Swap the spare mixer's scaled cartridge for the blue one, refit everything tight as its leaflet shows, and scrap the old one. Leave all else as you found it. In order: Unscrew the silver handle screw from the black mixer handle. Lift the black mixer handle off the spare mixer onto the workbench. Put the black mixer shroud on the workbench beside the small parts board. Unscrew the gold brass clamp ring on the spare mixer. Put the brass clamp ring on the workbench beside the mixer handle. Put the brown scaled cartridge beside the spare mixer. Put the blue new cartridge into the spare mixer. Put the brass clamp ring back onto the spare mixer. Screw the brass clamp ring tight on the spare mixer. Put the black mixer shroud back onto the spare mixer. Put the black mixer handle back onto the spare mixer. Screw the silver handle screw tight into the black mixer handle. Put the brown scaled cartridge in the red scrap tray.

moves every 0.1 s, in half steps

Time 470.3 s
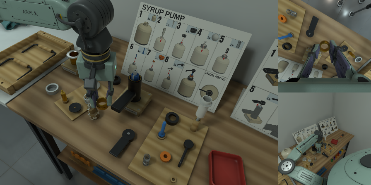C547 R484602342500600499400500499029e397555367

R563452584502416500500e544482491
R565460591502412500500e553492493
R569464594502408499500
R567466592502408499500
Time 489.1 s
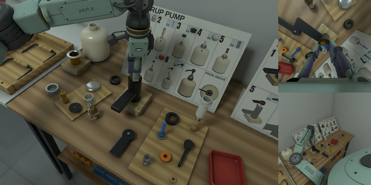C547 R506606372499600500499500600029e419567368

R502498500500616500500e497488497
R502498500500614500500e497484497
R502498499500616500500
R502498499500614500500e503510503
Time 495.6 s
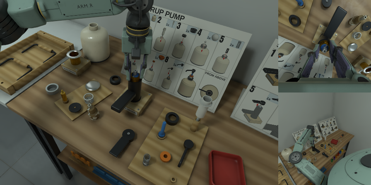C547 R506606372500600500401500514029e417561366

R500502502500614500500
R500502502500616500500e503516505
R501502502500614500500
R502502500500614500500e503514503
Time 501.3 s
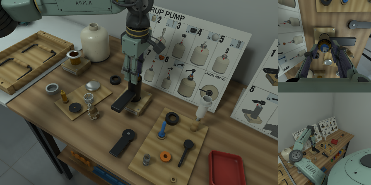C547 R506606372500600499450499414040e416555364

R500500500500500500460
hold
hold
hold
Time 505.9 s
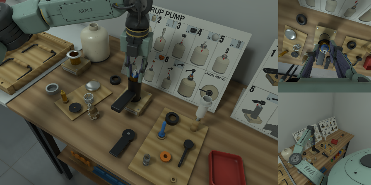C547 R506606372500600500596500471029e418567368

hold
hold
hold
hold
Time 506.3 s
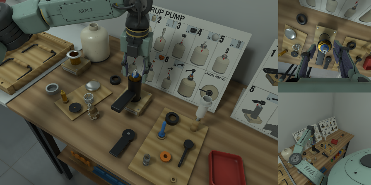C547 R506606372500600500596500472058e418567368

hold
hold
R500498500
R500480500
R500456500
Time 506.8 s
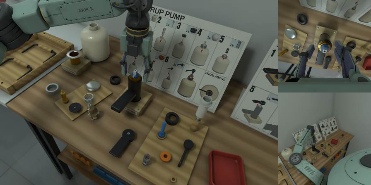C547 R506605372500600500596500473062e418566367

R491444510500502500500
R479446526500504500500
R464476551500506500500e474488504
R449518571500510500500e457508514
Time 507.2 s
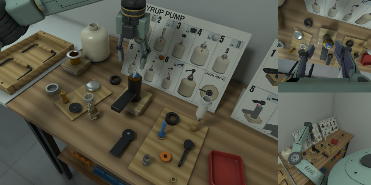C547 R502595378501600500595499470062e416562367

R439544584500512502500e448524518
R441554584500510502500e447514513
R449566571500508500500e452510510
R459580556500508500500e460530512
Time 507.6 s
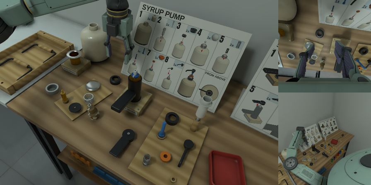C547 R489606395500600500593500463062e405566370

R474596537e471548515
R490600516e481548512
R497584503
R500558502
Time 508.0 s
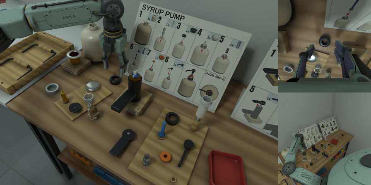C547 R486627400500600499592500461062e401576372

R500534500
hold
hold
hold
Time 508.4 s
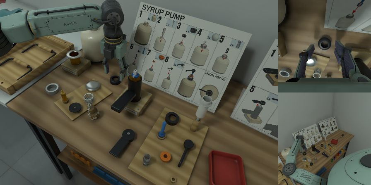C547 R486631401500600500592500461062e400578373

R500500500
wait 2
R500516500
R500532500
R500536500
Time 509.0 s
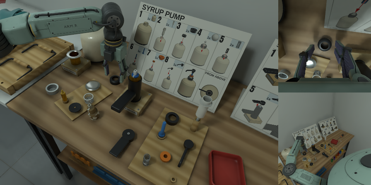C547 R486635401500600500592500461062e400581373

R500530500e498510501
R500518498
hold
hold
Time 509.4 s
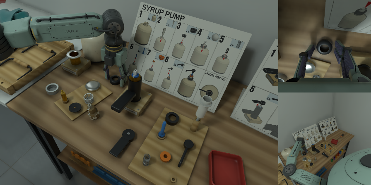C547 R486639400500600500592500461062e400582373

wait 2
R500500502500500500460
R500500502500500500460
R500500500500500500460
R500500498500500500460
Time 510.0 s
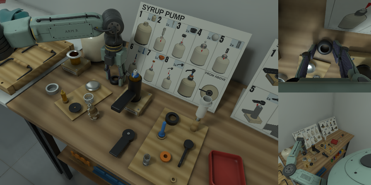C547 R486639401500600500592500461047e400582373

R500500500500500500460
R500500500500500500490
R500500500500500500490
R500500500500500500490
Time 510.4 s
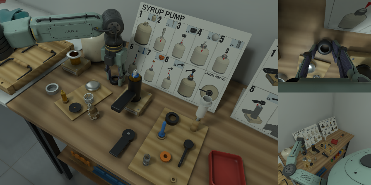C547 R486639400500600500592500461046e400582373

R500496500
R500472500
R500444500
R500412500e506454493
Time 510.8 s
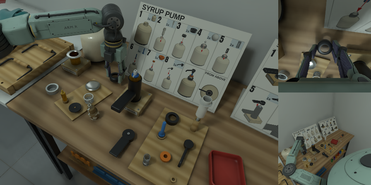C547 R486633400500600500592500461046e400579373

R500392498e511442490
R510382486500502500500e520438487
R522392471e529444485
R538408450500504500500e539454485
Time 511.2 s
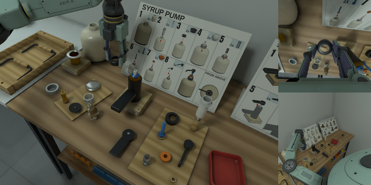C547 R488608397500600500592500460046e404567370

R551426429500506500500e546460483
R561442415500506502500e554466481
R561460415500506502500e557476479
R554486425500506500500e547488485
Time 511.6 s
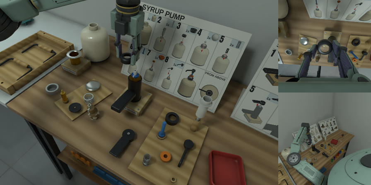C547 R500595380500600500590500456046e415559366

R542514443
R522536471499502498500
R506542491
R500528500
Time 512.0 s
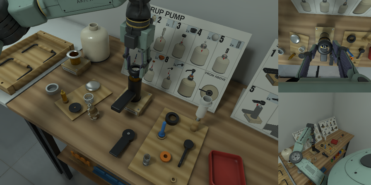C547 R506601372500600500589500454046e418562366

R500508500500500500500
hold
hold
hold
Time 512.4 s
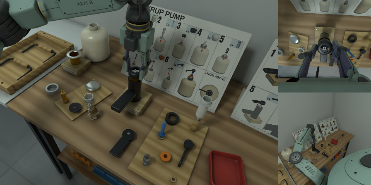C547 R506602372500600500589500454046e418563366

R500512502
R500522502
R500522502
R500516500e498502501
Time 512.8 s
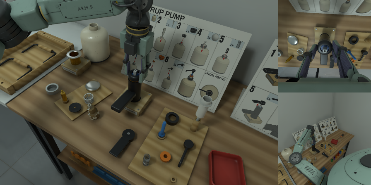C547 R506606372500600500589500454046e418565367

R500512500e498498501
R500508500
R500506500
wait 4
R500500500
hold
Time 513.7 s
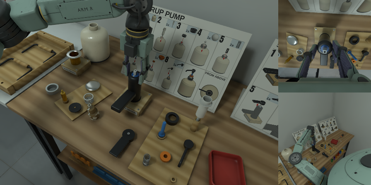C547 R506607372500600500589500454046e417565367

hold
hold
R500500500500500500514
R500500500500500500512
hold
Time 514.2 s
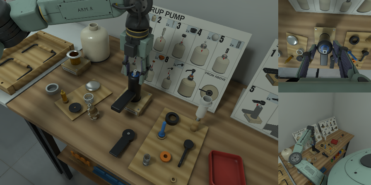C547 R506607372500600500589500454053e417565367

hold
hold
hold
R500490500
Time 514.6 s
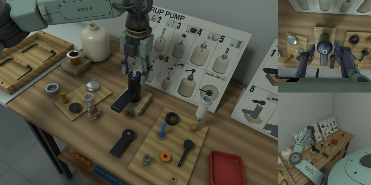C547 R506607372500600500589500454058e417565367

R500470500
R499452496
R497440481505502497500e497464489
R493450457510502494500
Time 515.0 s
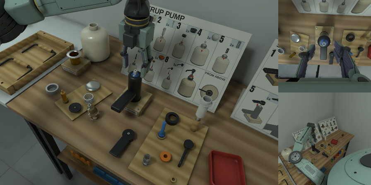C547 R505596369502600502588500453058e418560366

R484490426517502490500
R481524404522504487500e457488506
R479536398522504487500e467486502
R479536398522504487500e482484497
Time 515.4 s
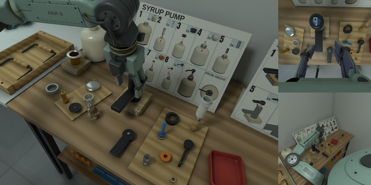C547 R501600348512597519587499451058e410556366

R479538396522506487500e504506501
R480544402521504489500e524520504
R482560411519504490500e533514500
R486574432514504493500e534508496
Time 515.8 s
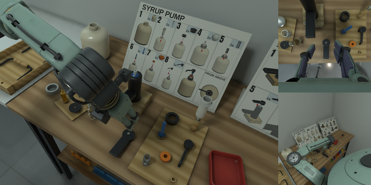C547 R497612328521592534585500448058e414557366

R491590456507502496500e531520500
R495592478503500497500
R500572494
R500544500
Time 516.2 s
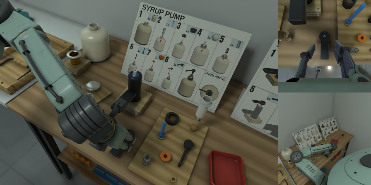C547 R496629324523590537585500448058e419563366

R498520500
hold
hold
hold
hold
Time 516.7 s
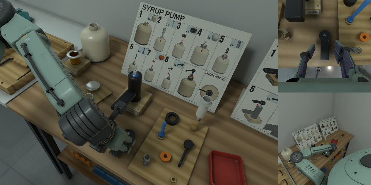C547 R496631324523590536585500448058e420564366

R502514500500502500486
R502528500
R500532498
R500528500
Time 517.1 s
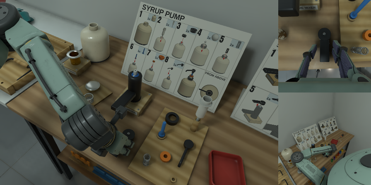C547 R496636324523590536585500447044e421567367

R500514500
hold
hold
hold
R500500500500500500460
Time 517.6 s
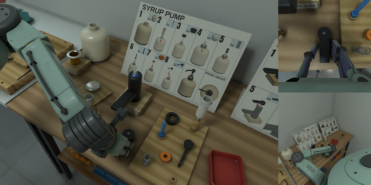C547 R496637324523590536585500447044e421568367

R500500500500500500460
R500500500500500500460
R500500500500500500464
hold
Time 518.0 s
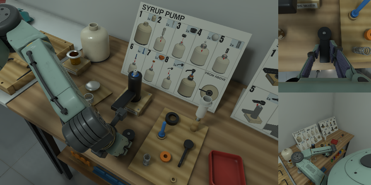C547 R496637324523590536585500447029e421568367

hold
hold
hold
R500488500
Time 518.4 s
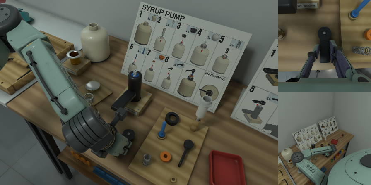C547 R496637324523590536585500447029e421568367

R500464500e493476496
R500434502e487462493
R500408502e484456492
R501396511e478456490
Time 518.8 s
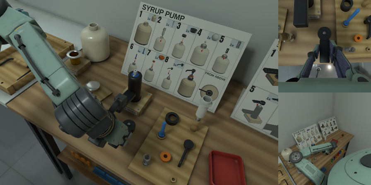C547 R496621324523590536585499447029e418561366

R503396528e471460493
R506404551e462470496
R508420574
R510434591
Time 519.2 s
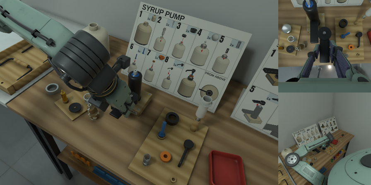C547 R497601337523591535585499447029e410555365

R510448600
R510456600502498500500e468498504
R510460600e475496502
R507484578e483504504
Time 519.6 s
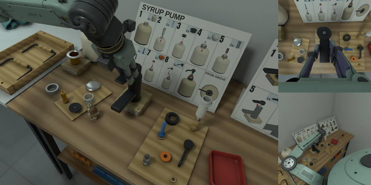C547 R499592359522591536585500447029e403555366

R505516545
R504528517
hold
hold
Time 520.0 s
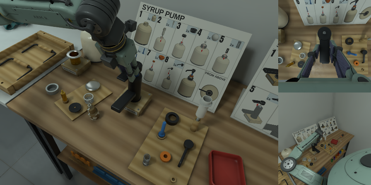C547 R500596363522590536585500447029e401557368

R499500498
hold
R500500500
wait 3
R500502498
